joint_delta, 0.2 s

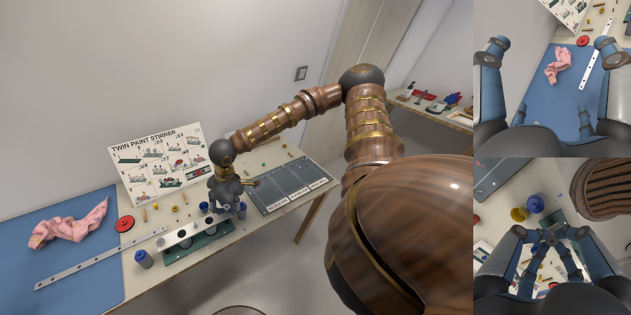R joints 53 102 -109 136 85 -69 -23, 472 -194 139, 0 0 -100, -26 97 0, 22, tips 0 -21 178, 21 -1 178, 0 20 178, -21 0 178. L joints 105 53 -65 115 -80 79 -119, 556 536 310, 66 -53 -54, -56 -82 12, 195, tips 0 110 179, 110 0 179, 0 -110 179, -110 0 179. Torso joints 340. Base. Camera 107 -38 770, 64 -35 -68, -48 -88 0

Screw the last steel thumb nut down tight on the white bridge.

R498495492498492502502486t500511494i484500492m500484491r515501492 L500500500500500500499500m500500500r500500500 B500500500
